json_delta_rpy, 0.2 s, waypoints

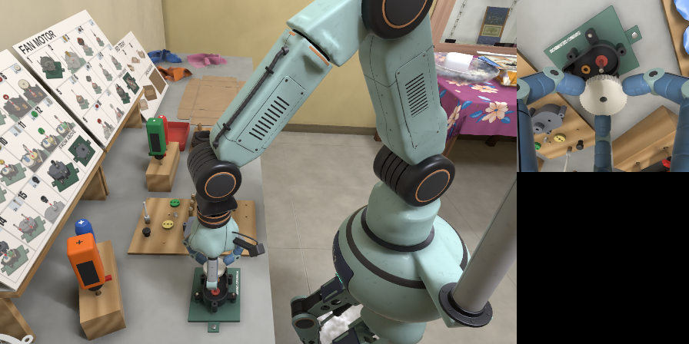R 385 120 112, 0 0 -100, 87 49 0, 40, tips 0 -28 132, 25 15 132, -25 14 132. Base. Camera 357 527 671, -9 -80 -60, -100 5 8

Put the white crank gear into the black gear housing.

{"arm": {"position": {"x": 0.0, "y": 0.0, "z": -20.0}, "rotation": {"roll": 0.1, "pitch": 0.0, "yaw": 0.0}, "grip": 0.18, "thumb": {"thumb_x": 0.0, "thumb_y": 3.6, "thumb_z": -2.3}, "index": {"index_x": -4.3, "index_y": -2.9, "index_z": -2.1}, "middle": {"middle_x": 4.5, "middle_y": -2.7, "middle_z": -2.1}}, "base": {"forward": 0.5, "left": 0.1, "turn_left": 0.0}}
